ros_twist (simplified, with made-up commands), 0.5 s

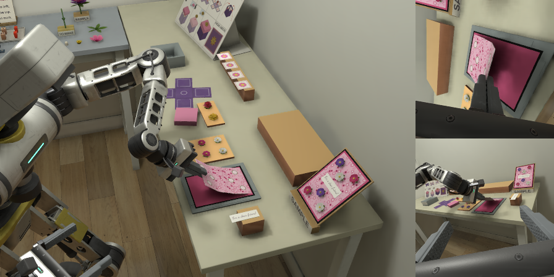R 334 -200 180, 48 87 -7, 87 -49 -2, 110. L 495 160 79, 64 35 -68, -60 -33 -73, 0. Base. Camera 692 -668 929, -16 74 -65, 98 21 0

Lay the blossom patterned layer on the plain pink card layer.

right_twist: {linear: {x: 0.000, y: 0.000, z: 0.000}, angular: {x: 0.00, y: 0.00, z: 0.00}}
right_gripper: {position: 0.110}
left_twist: {linear: {x: -0.014, y: -0.007, z: -0.071}, angular: {x: 0.00, y: 0.00, z: 0.00}}
left_gripper: {position: 0.000}
cmd_vel: {linear: {x: 0.000, y: 0.000}, angular: {z: 0.000}}
